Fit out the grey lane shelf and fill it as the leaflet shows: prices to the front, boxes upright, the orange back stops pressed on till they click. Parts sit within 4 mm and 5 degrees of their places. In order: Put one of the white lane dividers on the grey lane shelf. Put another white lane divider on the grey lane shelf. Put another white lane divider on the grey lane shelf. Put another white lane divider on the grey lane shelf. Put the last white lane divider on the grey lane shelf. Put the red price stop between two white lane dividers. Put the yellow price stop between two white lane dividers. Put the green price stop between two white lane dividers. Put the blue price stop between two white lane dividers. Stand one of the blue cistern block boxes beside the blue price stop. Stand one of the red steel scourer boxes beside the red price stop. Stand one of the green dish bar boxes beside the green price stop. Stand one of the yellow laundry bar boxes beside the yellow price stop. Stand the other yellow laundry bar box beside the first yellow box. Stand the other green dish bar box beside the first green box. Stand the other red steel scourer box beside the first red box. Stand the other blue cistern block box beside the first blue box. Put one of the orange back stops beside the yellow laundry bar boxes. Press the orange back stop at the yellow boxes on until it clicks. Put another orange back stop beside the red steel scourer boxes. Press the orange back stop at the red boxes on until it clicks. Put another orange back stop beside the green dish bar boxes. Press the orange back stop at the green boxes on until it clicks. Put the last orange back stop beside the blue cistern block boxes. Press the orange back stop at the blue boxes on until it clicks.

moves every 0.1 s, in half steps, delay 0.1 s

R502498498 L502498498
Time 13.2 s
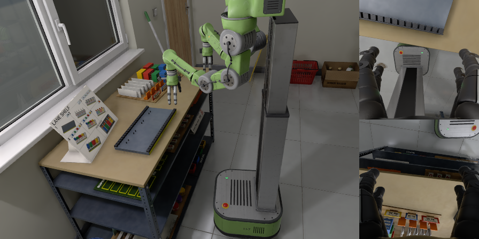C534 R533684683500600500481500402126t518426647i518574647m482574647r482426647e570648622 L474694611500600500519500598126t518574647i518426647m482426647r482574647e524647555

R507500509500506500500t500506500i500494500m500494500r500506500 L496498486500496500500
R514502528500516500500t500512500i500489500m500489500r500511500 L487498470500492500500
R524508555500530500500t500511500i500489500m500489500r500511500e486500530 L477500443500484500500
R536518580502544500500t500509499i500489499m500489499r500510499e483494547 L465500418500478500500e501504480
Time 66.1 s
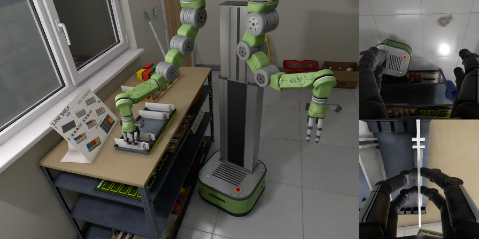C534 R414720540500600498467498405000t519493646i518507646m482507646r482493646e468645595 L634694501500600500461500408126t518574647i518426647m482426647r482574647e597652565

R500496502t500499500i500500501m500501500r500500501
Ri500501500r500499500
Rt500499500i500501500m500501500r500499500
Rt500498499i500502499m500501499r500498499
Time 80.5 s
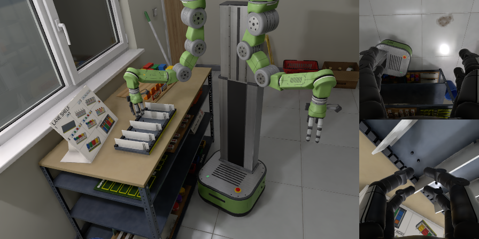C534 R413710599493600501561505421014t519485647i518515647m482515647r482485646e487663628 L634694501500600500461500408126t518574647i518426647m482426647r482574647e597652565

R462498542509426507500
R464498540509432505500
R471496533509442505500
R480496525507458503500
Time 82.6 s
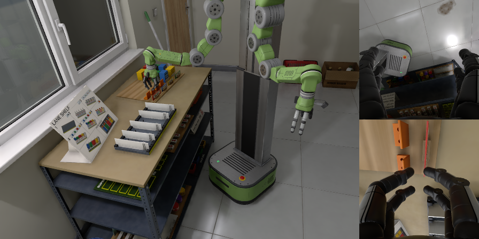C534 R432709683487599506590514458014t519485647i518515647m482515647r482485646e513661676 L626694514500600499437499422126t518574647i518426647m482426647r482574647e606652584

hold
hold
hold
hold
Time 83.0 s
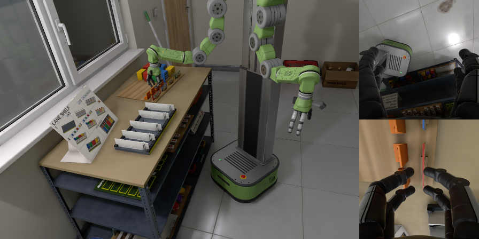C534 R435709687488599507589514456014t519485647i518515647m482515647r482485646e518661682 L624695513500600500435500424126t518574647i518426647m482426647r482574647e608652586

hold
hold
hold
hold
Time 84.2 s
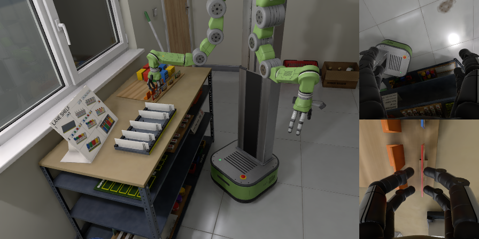C534 R435718687488599506589513456014t519485647i518515647m482515647r482485646e519662682 L625694514500600500435500424126t518574647i518426647m482426647r482574647e608652586

hold
hold
hold
R504512501498502502500
R506524499
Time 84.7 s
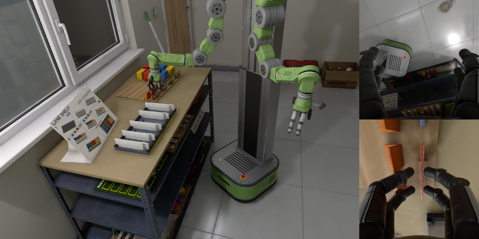C534 R435719687488599507589514456014t519485647i518515647m482515647r482485646e519663682 L624694514500600500435500424126t518574647i518426647m482426647r482574647e608652586

R506532499
R502526500t500503500i500497500m500497500r500502500
R500518502t500506500i500495500m500495500r500505500
R500506502i500495500m500495500
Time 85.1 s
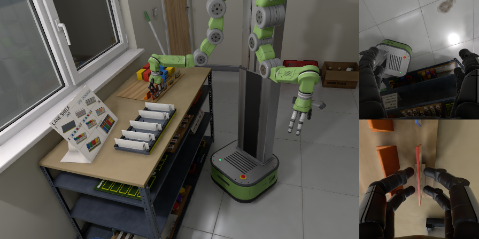C534 R436725687487599506588514455014t519485647i518515647m482515647r482485646e520664682 L625694514500600500435500424126t518574647i518426647m482426647r482574647e608652586

Rt500506500i500495500m500495500r500505500
Rt500506500i500495500m500495500r500505500
Ri500495500m500495500r500505500
Rt500500499i500499499m500499499r500505500
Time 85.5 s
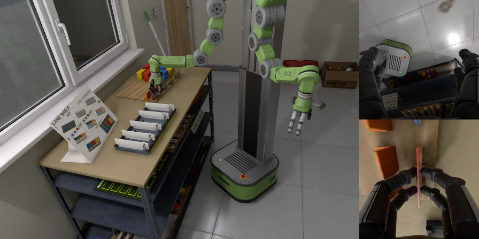C534 R435726687487599506588514455002t519492647i518510647m482509647r482490647e520664682 L624694514500600500435500424126t518574647i518426647m482426647r482574647e608652586

Rt500505497i500494497m500494497r500504498
Rt500511495i500485493m500485493r500512494
Rt500517492i500477489m500477489r500519489
Rt500517491i500476487m500476487r500521488
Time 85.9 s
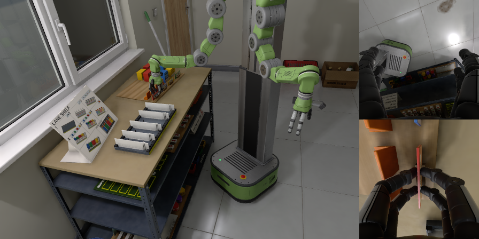C534 R435726687487599506588514455000t519493647i518509647m482508647r482493646e520664682 L624694514500600500435500424126t518574647i518426647m482426647r482574647e608652586

hold
Ri500477488
R500482502
R500460500
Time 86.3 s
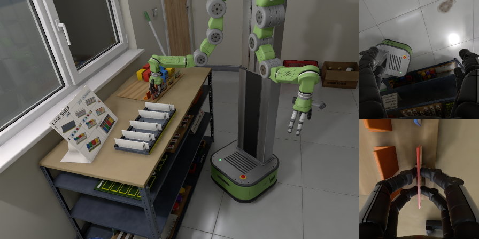C534 R436726687487599506588514455000t519494647i518508646m482507646r482493646e520664682 L625694514500600500435500424126t518574647i518426647m482426647r482574647e608652586

R503432491
R507416477
R509422442500498498500
R514444405499496494500
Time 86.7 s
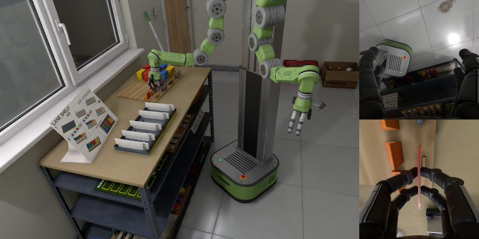C534 R436714685486599506588515455000t519494646i518508646m482507646r482493646e520662681 L624694514500600500435500424126t518574647i518426647m482426647r482574647e608652586

R517470382497496492500
R517486374497496492500
R519496372497494494500
R521498371497494494500
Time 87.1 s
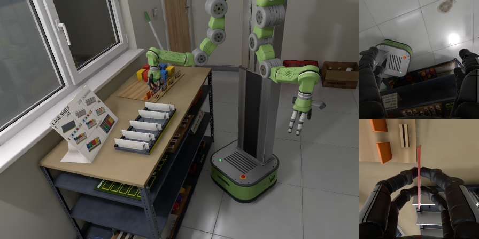C534 R439706663490599505590511458000t519494646i518508646m482507646r482493646e519660675 L624694514500600500435500424126t518574647i518426647m482426647r482574647e608652586

R521498371497494494500
R519500374497496494500
R517500374495496495500
R517498374495494495500
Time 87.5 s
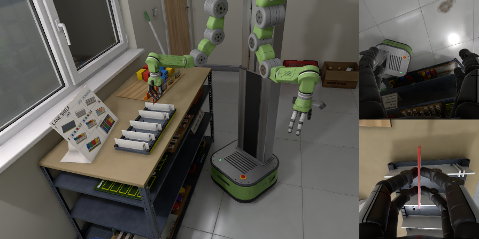C534 R443706636493600504592508461000t519494646i518508646m482507646r482493646e515658666 L625694514500600500435500424126t518574647i518426647m482426647r482574647e608652586

R519498374495494495500
R519500374495496495500
R517502384495496495500
R515502399495496497500
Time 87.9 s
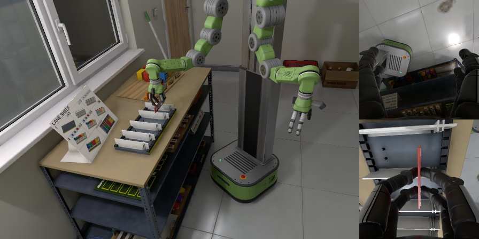C534 R447706609497600502593503464000t519494646i518508646m482507646r482493646e510653653 L625694514500600500435500424126t518574647i518426647m482426647r482574647e608652586

R513508425498496498500
R507512454498498498500
R503510479
R501502496
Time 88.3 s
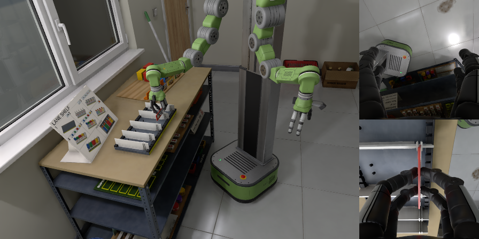C534 R449708592500600502594501466000t519494646i518508646m482507646r482493646e507647644 L625695513500600500435500424126t518574647i518426647m482426647r482574647e608652586

hold
hold
hold
hold
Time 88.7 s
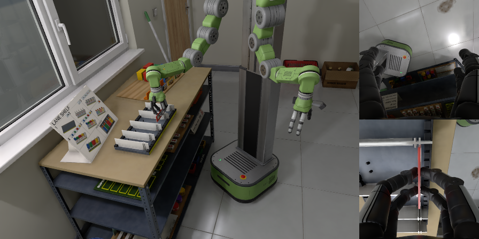C534 R449708591500600501594500466000t519494646i518508646m482507646r482493646e507647643 L625694514500600500435500424126t518574647i518426647m482426647r482574647e608652586

R500500502500498502500
R498500502501496504500
R499500504501496504500
R499504504501498504500
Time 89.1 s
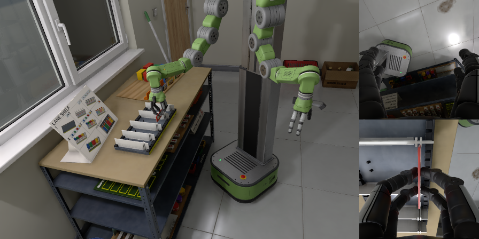C534 R449709591498600501595502468000t519494646i518508646m482507646r482493646e507647643 L625695514500600500435500424126t518574647i518426647m482426647r482574647e608652586

R501508504
R500510502
R500510502
R500510502
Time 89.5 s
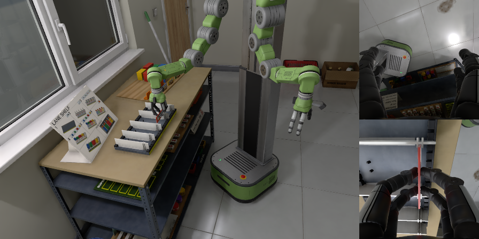C534 R449710592497600501595503468000t519494646i518508646m482507646r482493646e507648643 L625694514500600500435500424126t518574647i518426647m482426647r482574647e608652586

R501510504
R501510504
R501510504
R502510502
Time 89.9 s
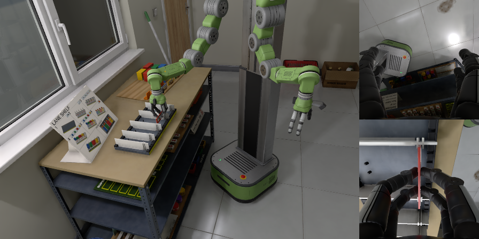C534 R449713592497600501595503468000t519494646i518508646m482507646r482493646e507648643 L625694514500600500435500424126t518574647i518426647m482426647r482574647e608652586

R500510502
R502510502
R501510504
R500510502
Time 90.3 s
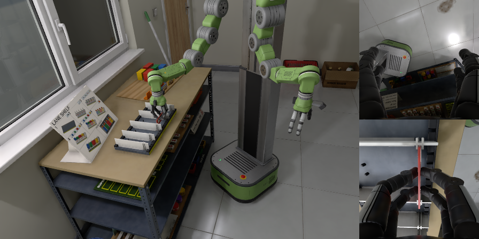C534 R449715592497600501595503468000t519494646i518508647m482507646r482493646e507648643 L625694514500600500435500424126t518574647i518426647m482426647r482574647e608652586

R500508502
R500508502
R501510504
R503510504
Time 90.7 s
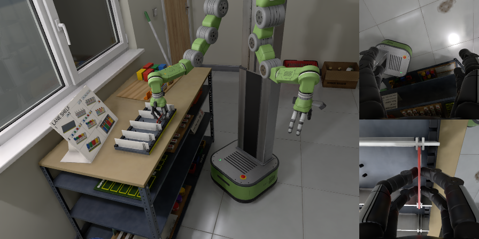C534 R449718592497600501595503468000t519494646i518508647m482507646r482493646e507648643 L625694514500600500435500424126t518574647i518426647m482426647r482574647e608652586

R503510504
R500510502
R500510502t500516492i500476487m500478488
R500510502
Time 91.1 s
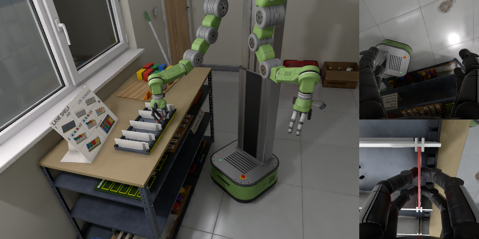C534 R449720592497600501595503468000t519494646i518508647m482507646r482493646e507649643 L625694514500600500435500424126t518574647i518426647m482426647r482574647e608652586

R500510502
R500508502
R501508504
R501510504
